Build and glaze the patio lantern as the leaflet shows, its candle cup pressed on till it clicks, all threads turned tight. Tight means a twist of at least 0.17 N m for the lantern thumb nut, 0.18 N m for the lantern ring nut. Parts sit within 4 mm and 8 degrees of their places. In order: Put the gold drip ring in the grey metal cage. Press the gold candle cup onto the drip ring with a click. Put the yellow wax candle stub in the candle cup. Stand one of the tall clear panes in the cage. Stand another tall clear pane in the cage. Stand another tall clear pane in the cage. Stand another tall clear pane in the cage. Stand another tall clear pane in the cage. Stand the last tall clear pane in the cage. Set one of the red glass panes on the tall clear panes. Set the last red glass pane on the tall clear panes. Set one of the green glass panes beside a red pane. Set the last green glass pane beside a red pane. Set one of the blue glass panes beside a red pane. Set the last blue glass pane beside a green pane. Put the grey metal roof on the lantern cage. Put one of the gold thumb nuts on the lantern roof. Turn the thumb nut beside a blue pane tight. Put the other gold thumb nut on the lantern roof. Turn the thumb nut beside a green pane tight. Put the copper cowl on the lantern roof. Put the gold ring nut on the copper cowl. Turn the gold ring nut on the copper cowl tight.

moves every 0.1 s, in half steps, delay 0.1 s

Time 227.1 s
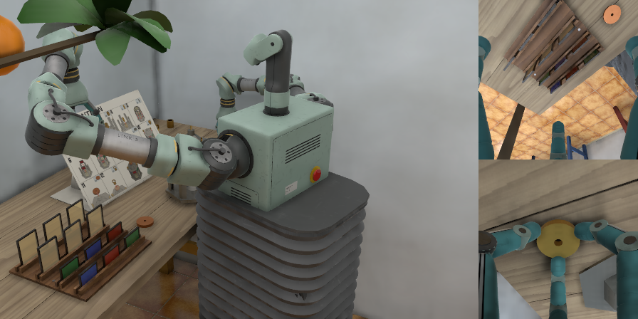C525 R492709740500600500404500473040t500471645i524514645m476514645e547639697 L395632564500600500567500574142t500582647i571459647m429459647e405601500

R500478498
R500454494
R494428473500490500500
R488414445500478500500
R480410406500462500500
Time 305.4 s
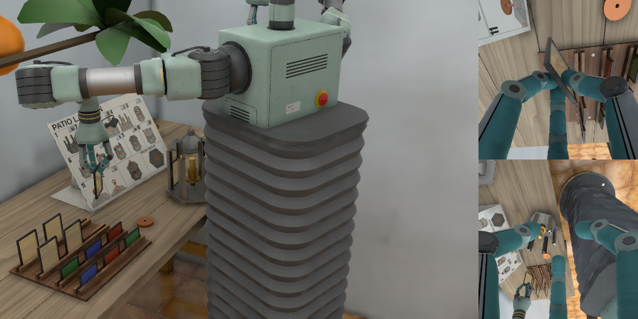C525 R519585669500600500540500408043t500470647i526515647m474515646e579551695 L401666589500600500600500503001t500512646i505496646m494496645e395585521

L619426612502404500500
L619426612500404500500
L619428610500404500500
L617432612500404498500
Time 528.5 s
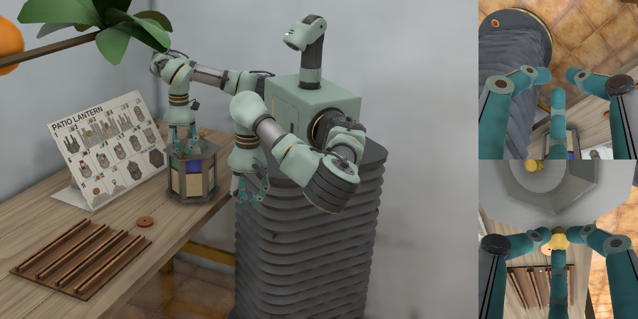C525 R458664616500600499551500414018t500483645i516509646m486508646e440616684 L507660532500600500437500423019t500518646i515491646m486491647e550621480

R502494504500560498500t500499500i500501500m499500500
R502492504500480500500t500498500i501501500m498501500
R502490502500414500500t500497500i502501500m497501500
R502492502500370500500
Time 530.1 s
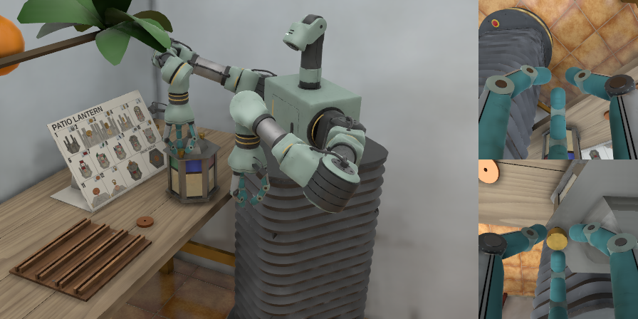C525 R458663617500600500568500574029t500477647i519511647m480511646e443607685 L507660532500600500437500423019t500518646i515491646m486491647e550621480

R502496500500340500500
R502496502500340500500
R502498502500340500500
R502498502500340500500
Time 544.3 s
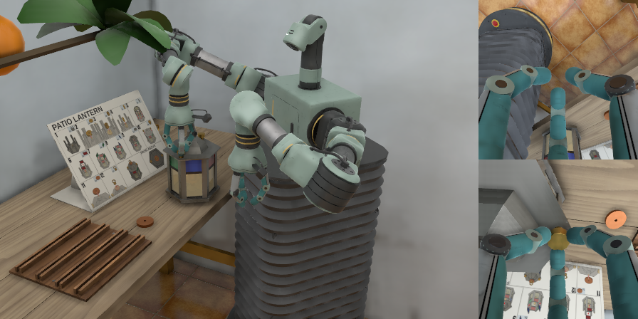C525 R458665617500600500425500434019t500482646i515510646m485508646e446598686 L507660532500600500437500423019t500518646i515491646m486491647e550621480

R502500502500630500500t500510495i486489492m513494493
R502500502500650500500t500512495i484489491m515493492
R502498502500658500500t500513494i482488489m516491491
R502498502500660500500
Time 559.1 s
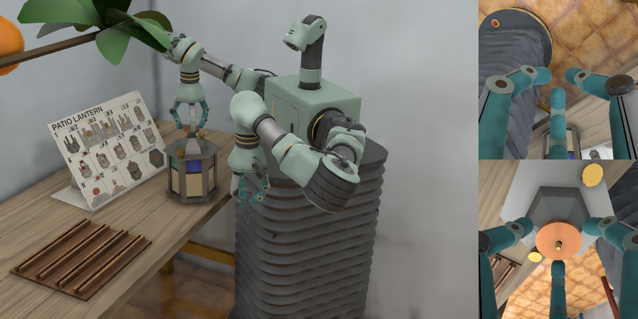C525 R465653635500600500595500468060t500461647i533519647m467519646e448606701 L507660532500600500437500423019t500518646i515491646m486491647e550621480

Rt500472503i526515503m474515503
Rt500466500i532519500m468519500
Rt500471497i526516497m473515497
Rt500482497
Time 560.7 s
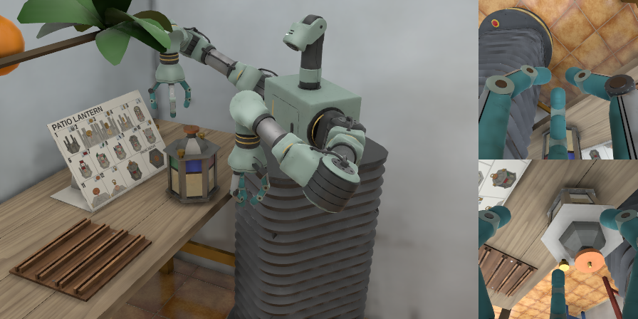C525 R445642653500600500595500468098t500438647i547528647m453527646e458604717 L507660533500600500437500423019t500518646i515491646m486491647e550621480

R374452620t500508500i490494497m511494496
R374452620t500509500i490494493m510494492
R374452620t500509500i490494489m511494487
R374452622t500509500i490494489m509495490
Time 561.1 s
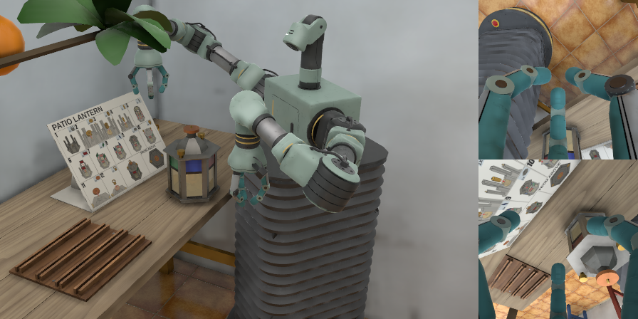C525 R425635671501600499595499468071t500448647i535520642m466519641e464602723 L507660533500600500437500423019t500518646i515491646m486491647e550621480

R374452622t500512493i496498494m504498494
R380456623t500512490i496498496m503498498
R387464625t500512487
R405482631t500509494m501499499
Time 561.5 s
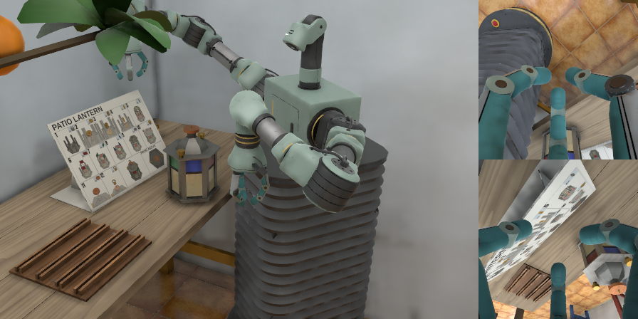C525 R406628690501600499595498468050t500463639i527516633m473516633e465596720 L507660533500600500437500423019t500518646i515491646m486491647e550621480

R430508643t500503501i494497497m506497497
R464540650t500498503i499500500m500500499
R502570649t500501497m499500500
R532592643t500501497i499499500m501500500
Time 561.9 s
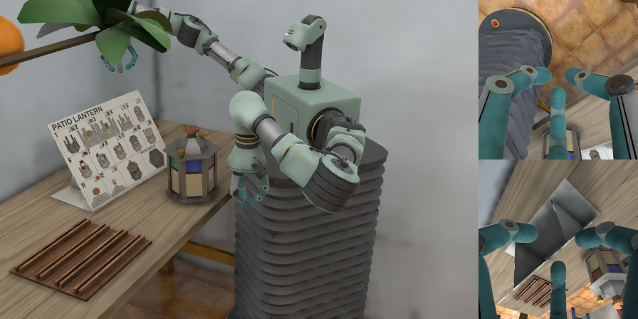C525 R395630711501600499595499468043t500467637i524514632m476514631e461594714 L507660532500600500437500423019t500518646i515491646m486491647e549621480

R553604635t500505496i494496497m506497498
R562608628t500499499i501500500m500500501
R564610624t500501499m497501501
R564612620e558606581
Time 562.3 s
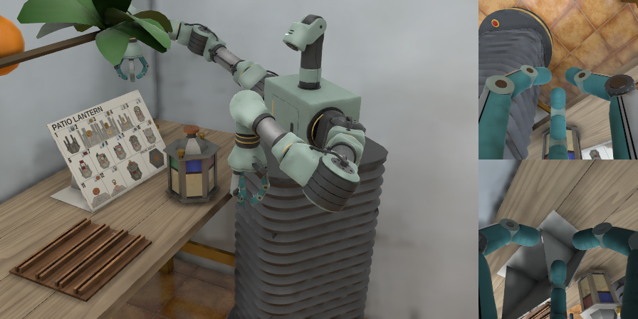C525 R402646733500600500595500468038t500470633i522513631m478513631e469605730 L507660533500600500437500423019t500518646i515491646m486491647e550621480

R565616618e557608569
R561624609e551610558
R554636597
R542646576
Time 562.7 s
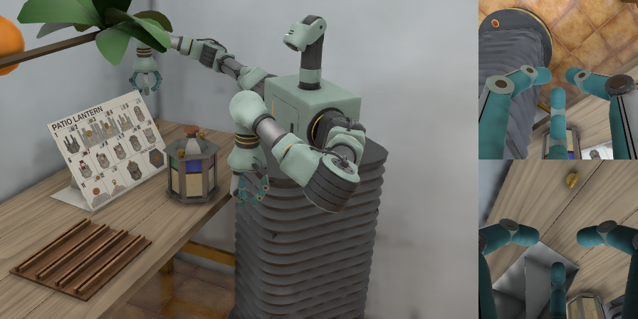C525 R411665751500600500595500468043t500470633i525515632m474515632e478622742 L507660533500600500437500423019t500518646i515491646m486491647e550621480

R530654551
R520646528
R513620513
R508584505
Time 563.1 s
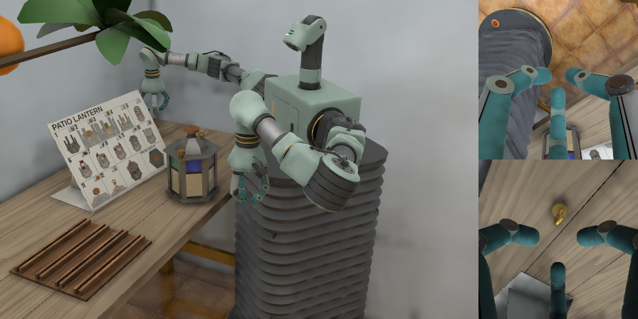C525 R416689759501600500595499468043t500470633i525515632m474515632e484634746 L507660533500600500437500423019t500518646i515491646m486491647e550621480

R504544500
hold
hold
hold
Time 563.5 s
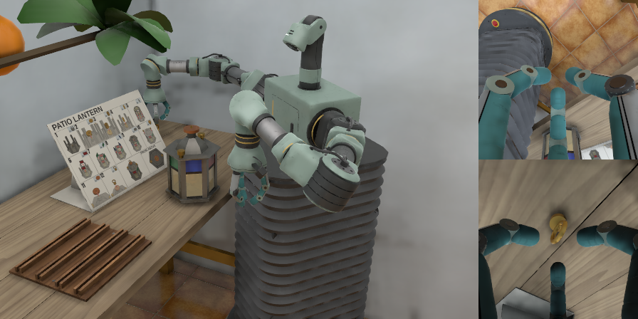C525 R416697759500600500595500467043t500470633i525515632m474515632e485636747 L507660533500600500437500423019t500518646i515491646m486491647e550621480

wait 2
R504496498
R504494496
hold
R504494496
hold
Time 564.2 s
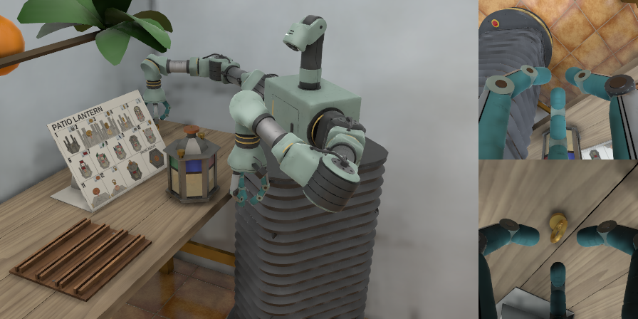C525 R416697759500600500595500468043t500470633i525515632m474515632e486636747 L507660533500600500437500423019t500518646i515491646m486491647e550621480

hold
R502508498
R502520496
R502532496
R504536496
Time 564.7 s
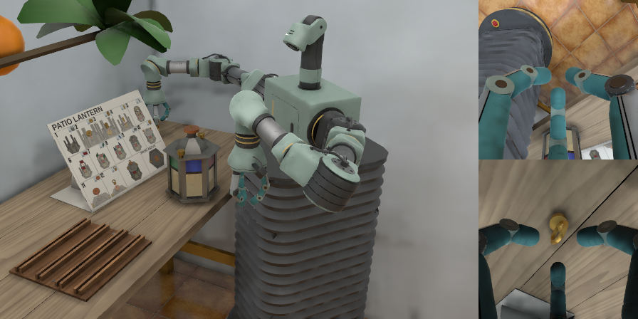C525 R416699759500600500595500468043t500470633i525515632m474515632e486636747 L507660533500600500437500423019t500518646i515491646m486491647e550621480

R504538498
R504538498
R504538500
R502538500t500505500i497498501m503498501
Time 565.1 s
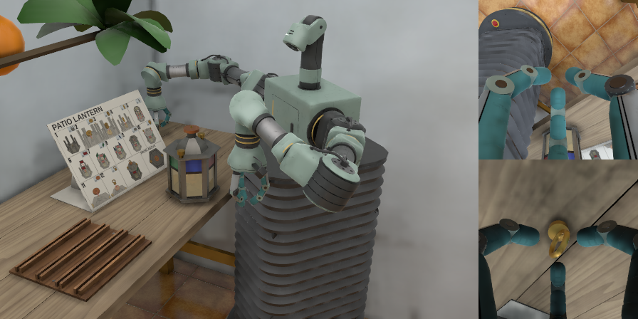C525 R416705759500600500595500468043t500470633i525515632m474515632e485636747 L507660533500600500437500423019t500518646i515491646m486491647e550621480

R504536500t500513500i490494501m510494501
R502532500i490494500m510494500
R504522498t500500499i498499499m502499499
Rt500501498i496498497m504498497
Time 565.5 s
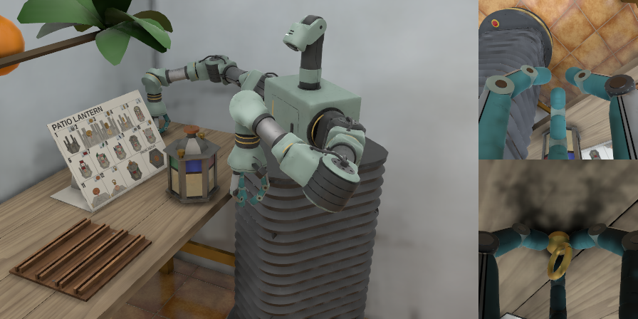C525 R416712759500600500595500467023t500481633i518510633m482510633e484636746 L507660533500600500437500423019t500518646i515491646m486491647e550621480

Rt500502498m504498497
Rt500503499m504498498
hold
R504496500m501499500
hold
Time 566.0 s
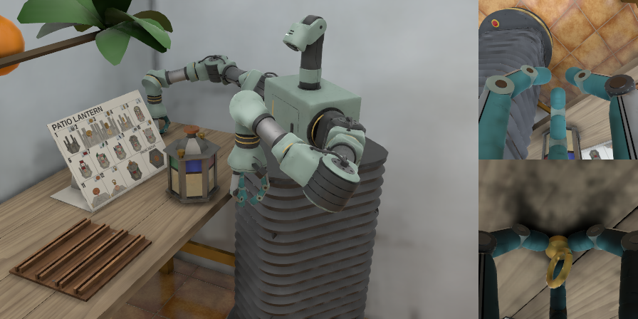C525 R416713759500600500595500468022t500481632i517510631m483509631e483636746 L507660533500600500437500423019t500518646i515491646m486491647e550621480

hold
R502476498
R502450498m502500499
R502408496
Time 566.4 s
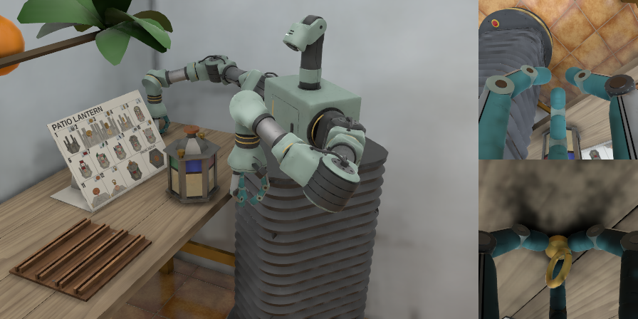C525 R416713759500600500595500468023t500480632i517510631m483509632e484636746 L507660533500600500437500423019t500518646i515491646m486491647e550621480

R500372494500498500500
R495350482500486500500m502499499
R485344463500468500500t500502499
R471350435500442500500i497498499m503498498
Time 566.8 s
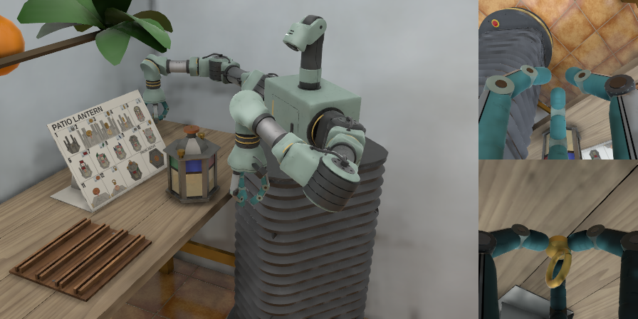C525 R415694758500600500596500471023t500480632i517510631m483510632e486636747 L507660533500600500437500423019t500518646i515491646m486491647e550621480

R459362412500420500500t500503499i496498499m504498498
R452370396500404500500
R449376387500398500500
R447378387500394500500
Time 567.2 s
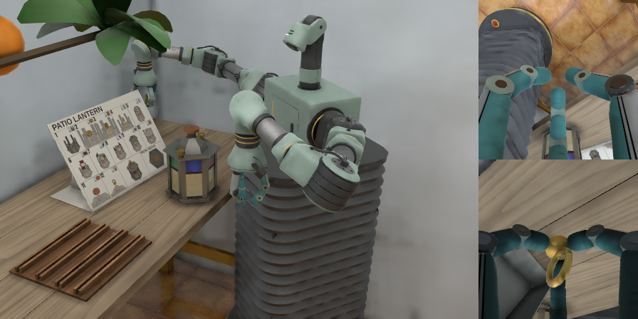C525 R409673745500600500599500511022t500481632i516510632m483509631e480628744 L507660533500600500437500423019t500518646i515491646m486491647e550621480

R447380385500394500500i496497498
R447380385500394500500
R449380383500394500500
R456384380500390500500
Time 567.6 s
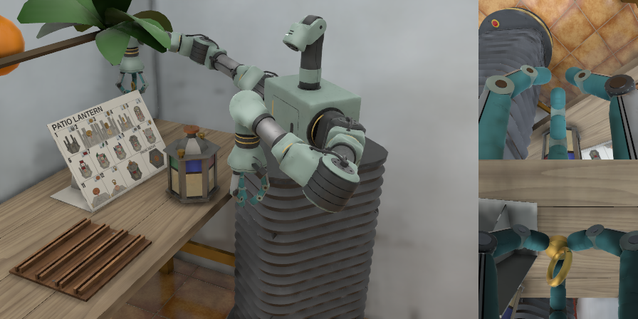C525 R400655728500600500578500562022t500481632i516509632m483509631e470616734 L507660533500600500437500423019t500518646i515491646m486491647e550621480

R466388375500386500500
R493404367500378500500
R523422361500372502500
R561450363500372500500
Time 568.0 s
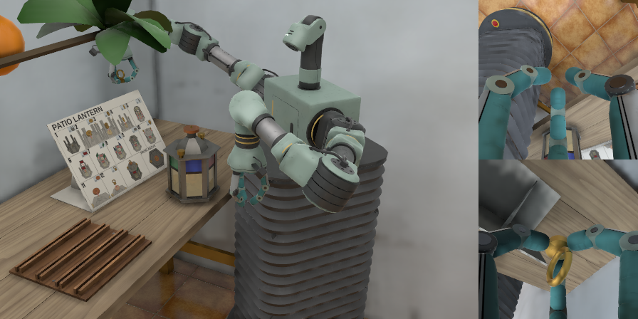C525 R395639708500600500528500596022t500481632i516509632m484509631e462602720 L507660533500600500437500423019t500518646i515491646m486491647e550621480

R591474367500376500500
R611496375500384500500
R622508380498390500500
R626516384498394500500
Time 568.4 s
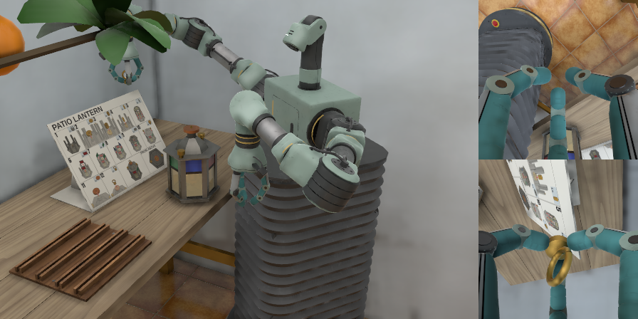C525 R407635687500600501463499593022t500481632i516509632m484509631e465597721 L507660533500600500437500423019t500518646i515491646m486491647e549621480

R630518384498394498500
R630520384498394498500
R630518384498394498500
R630518384498396498500
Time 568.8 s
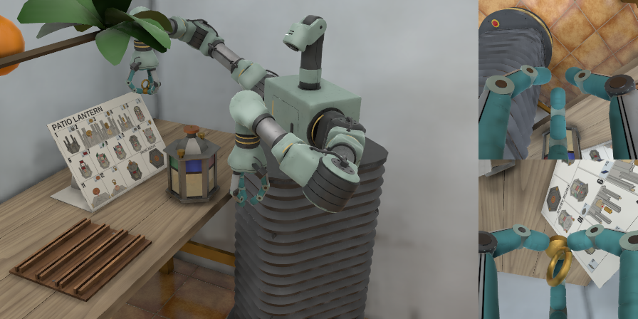C525 R426638669500600501419499558022t500481632i516509632m484509631e467598724 L507660533500600500437500423019t500518646i515491646m486491647e549621480

R630518384498396500500
R630520384498396500500
R628520384498396500500i495498497
R623518390498400498500
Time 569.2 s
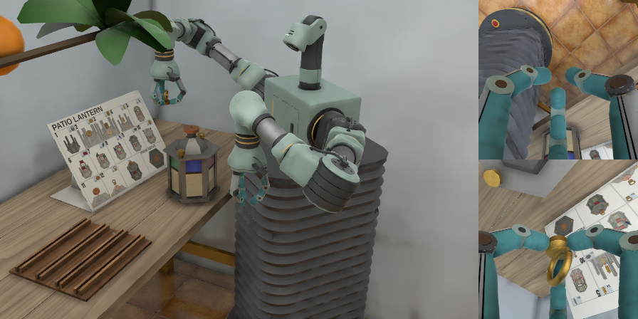C525 R443640654499600500401499513022t500481632i516509632m484509631e463597719 L507660533500600500437500423019t500518646i515491646m486491647e549621480

R613518399500408498500
R589520421498428498500
R563522447498450498500
R535518471
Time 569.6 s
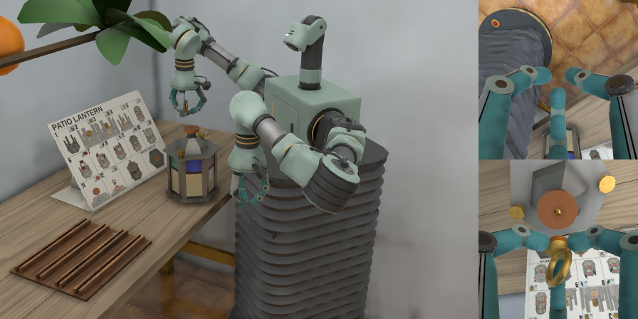C525 R462644636499600501408500460021t500481632i516510632m483509631e457592707 L507660532500600500437500423019t500518646i515491646m486491647e549621480

R517510487498488498500
R506502497
hold
hold
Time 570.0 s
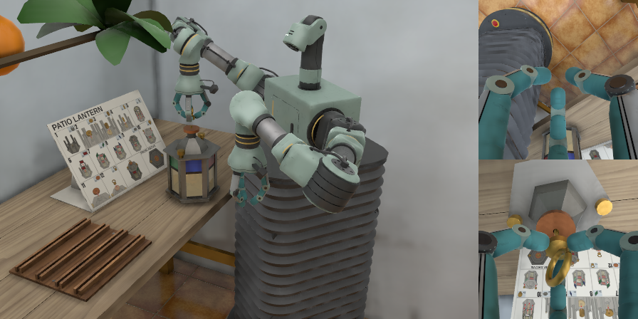C525 R465646634500600500412500453021t500481632i516510632m483509631e455592703 L507660532500600500437500423019t500518646i515491646m486491647e549621480

hold
hold
R502500502
R500500504
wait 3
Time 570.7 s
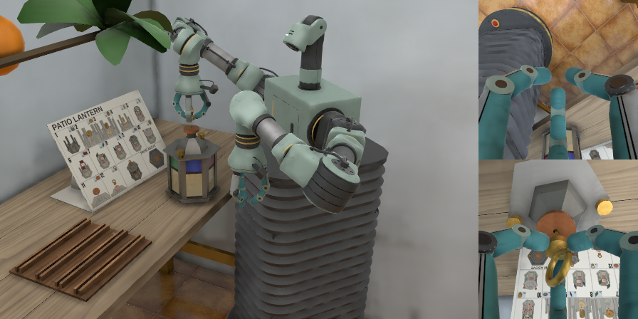C525 R465646634500600500412500453021t500481632i516510632m483509631e455593703 L507660532500600500437500423019t500518646i515491646m486491647e549621480

hold
R504508502500500496500
R506516504500500494500
R506524504
R504524502
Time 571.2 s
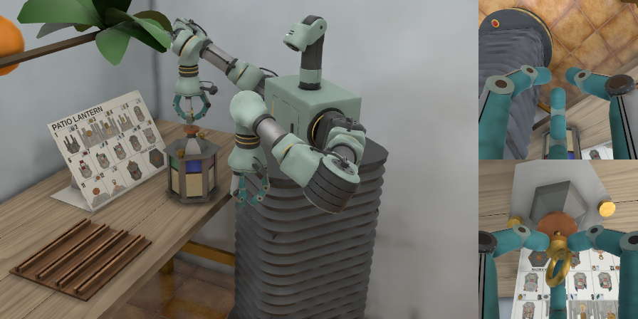C525 R465648634502600500412501453021t500481632i516510632m483509631e455594704 L507660532500600500437500423019t500518646i515491646m486491647e549621480

R502520502
R502516500
R502514500
R502510500
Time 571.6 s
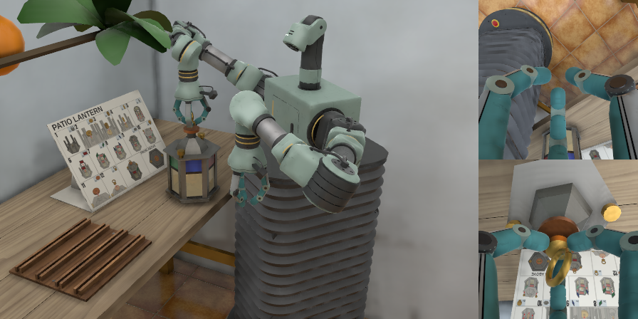C525 R465652634503600500412503453021t500481632i516510632m483509631e454596704 L507660532500600500437500423019t500518646i515491646m486491647e549621480

R502508500
hold
R502500502
hold
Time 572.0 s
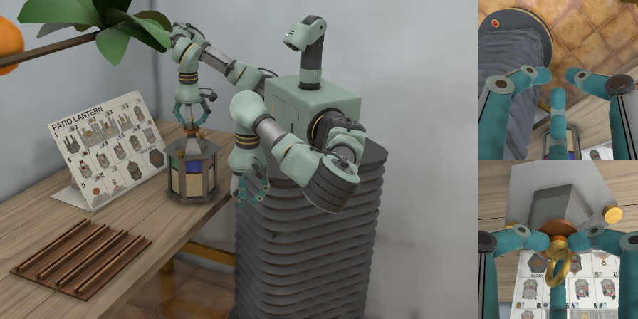C525 R465653634503600500412503453022t500481632i516510632m483509632e453597704 L507660532500600500437500423019t500518646i515491646m486491647e549621480

hold
R502498502500548502500t500504498i495496496m504498498
R502498502502596506500t500507496i491494493m508496495
R502498502502638506500t500508495i489493492m511494494
R502498500502654504500i488494492
R502498500500660502500
